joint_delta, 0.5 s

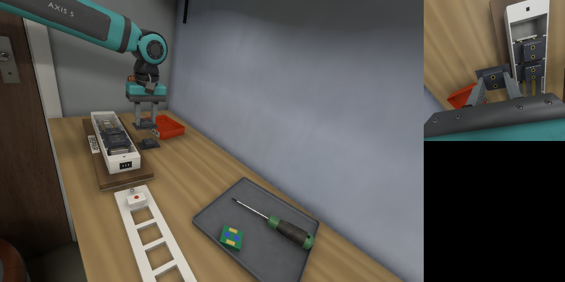R joints -16 3 100 0 76 -85, 661 176 120, 0 0 -100, -98 -20 0, 39. Camera 584 -435 389, 43 78 -45, 90 -39 19

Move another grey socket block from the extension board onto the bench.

R520542542497413481494
